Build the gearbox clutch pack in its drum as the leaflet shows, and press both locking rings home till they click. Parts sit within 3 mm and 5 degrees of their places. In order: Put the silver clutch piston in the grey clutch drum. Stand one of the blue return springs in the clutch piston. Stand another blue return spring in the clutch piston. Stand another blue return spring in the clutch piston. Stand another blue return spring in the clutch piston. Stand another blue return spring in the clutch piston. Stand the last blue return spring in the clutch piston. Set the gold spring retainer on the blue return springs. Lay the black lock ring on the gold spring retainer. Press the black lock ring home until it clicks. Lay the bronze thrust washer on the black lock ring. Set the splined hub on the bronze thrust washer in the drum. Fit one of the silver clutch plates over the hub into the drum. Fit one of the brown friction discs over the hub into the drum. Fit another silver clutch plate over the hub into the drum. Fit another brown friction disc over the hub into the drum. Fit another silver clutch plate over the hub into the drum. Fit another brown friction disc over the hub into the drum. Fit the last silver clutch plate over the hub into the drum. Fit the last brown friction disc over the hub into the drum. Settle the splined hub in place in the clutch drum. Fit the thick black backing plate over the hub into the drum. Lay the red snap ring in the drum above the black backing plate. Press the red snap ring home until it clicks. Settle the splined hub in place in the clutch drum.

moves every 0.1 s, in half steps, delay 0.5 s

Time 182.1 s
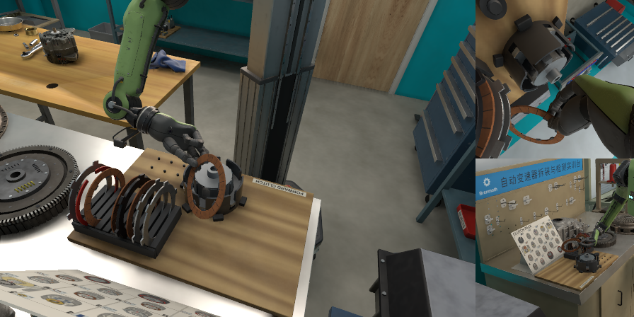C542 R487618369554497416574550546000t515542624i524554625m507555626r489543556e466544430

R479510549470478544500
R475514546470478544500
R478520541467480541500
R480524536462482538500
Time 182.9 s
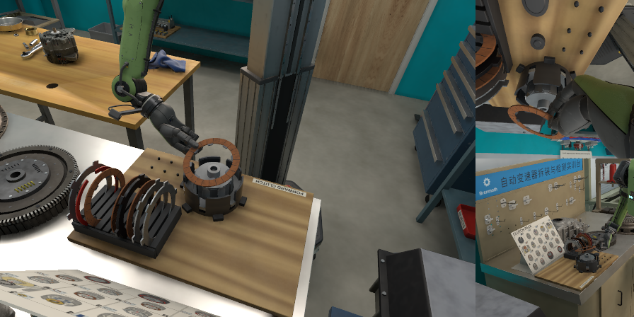C542 R483623389578492438525595519000t515541624i524554625m507554625r489543556e462537439

R502500499
hold
hold
hold
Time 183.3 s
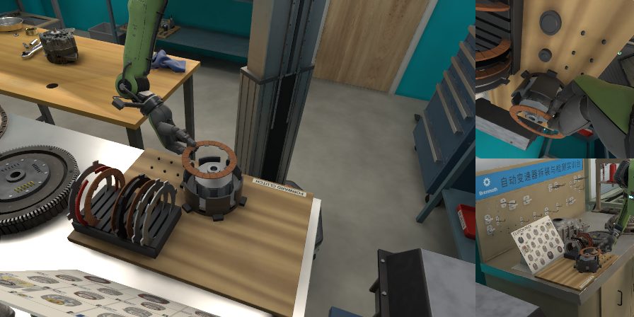C542 R480628395585495447505600498000t515541624i524554625m507554625r489543556e463540443

hold
R500498500
hold
hold
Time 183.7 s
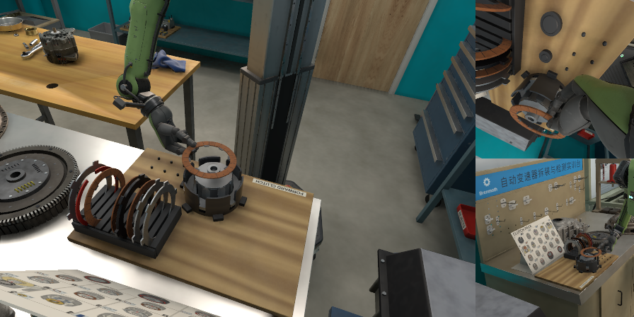C542 R480628395585495447504600497000t515541624i524554625m507554625r489543556e464541444

R500510500501506496500
R501520502502514493500
R501528504501516497500
R504528505503514503500
R506528504504512507500t502521491i498491496
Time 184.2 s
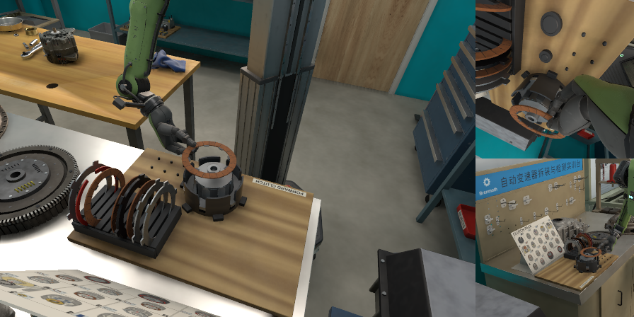C542 R480628395585494447505600497000t515541624i524554625m507554625r489543556e464541444

R506526504504510507500
R504516501
R502506499501502502500
hold
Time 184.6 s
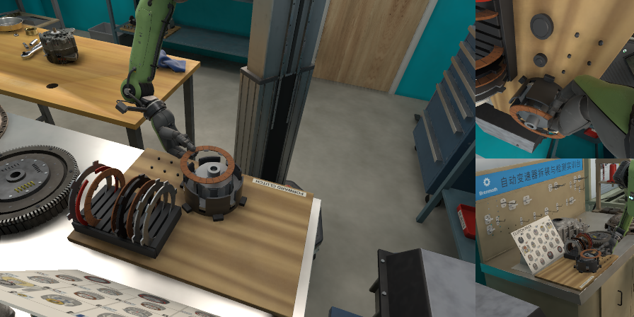C542 R480633395580493440507600498000t515541624i524554625m507554625r489543556e466545446

hold
Rt501511496i499496499m499495498
R498502501t500501500i500501500m500499500
R492504509t500499500i500502500m500502500
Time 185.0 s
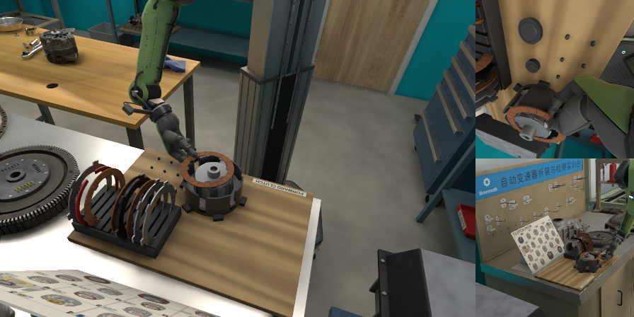C542 R481637395576497435503600500000t515541624i524553625m507554625r489543556e468547448

R485502518t500498500i500503500m500503500
R477492525t500497500i500503500m500504500
R473482528500494500500t500494500i500505500m500505500r500499502
R481468519500488500500i500505500r500499505
R491462509499484498500t500496500i500503501
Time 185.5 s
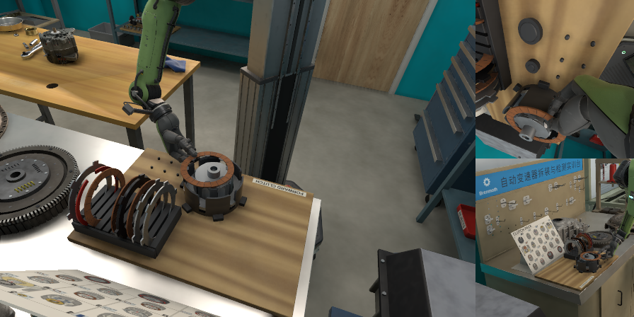C542 R481637396576498435503600500000t515540624i524554625m507554625r489543556e468547448

R497474503r501499505
R500490500500496500500r501499505
hold
R501498502500500500500r500499503
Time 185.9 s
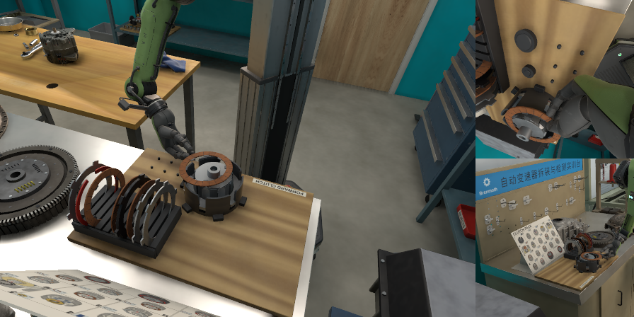C542 R476635401578498437502600500009t515536624i524559625m507560625r489543557e467545449

Rt500499500
Rt500495501i499507501m499497497
Rt500482503i498521503m498486485
Rt500467501i496534501m499482468
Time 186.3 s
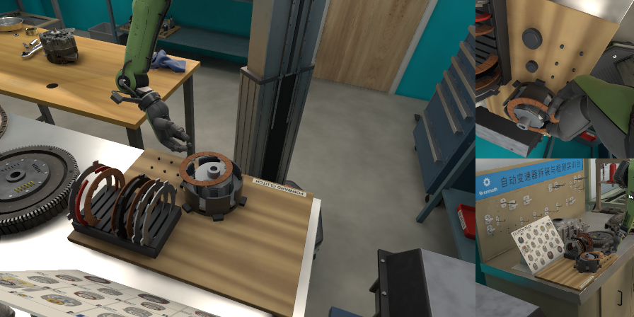C542 R475631401582498442503600500013t515533624i524561626m507561625r490541563e465542448

Rt501462498i493535497m500488460
Rt501472496i494524495m501496470
Ri495511496m501500484
Rm501499494
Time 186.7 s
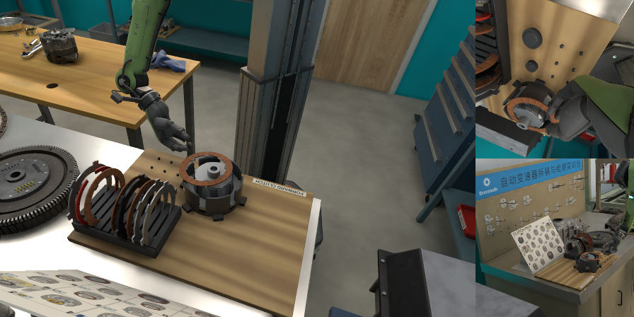C542 R475631402582497442503600500015t515532625i524562626m507561625r490540566e465542448

Rm500500495
hold
R500500500
hold
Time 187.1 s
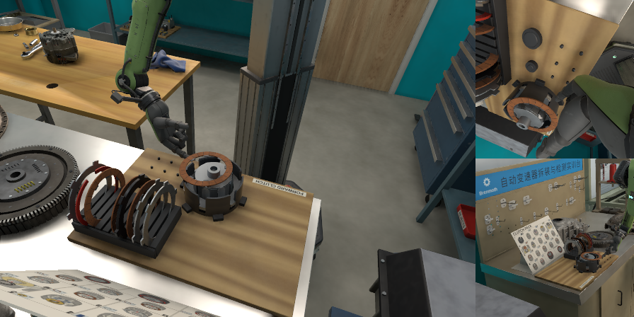C542 R475631402582497442503600500068t515491624i517604625m506543581r490540566e465542448

hold
hold
hold
hold
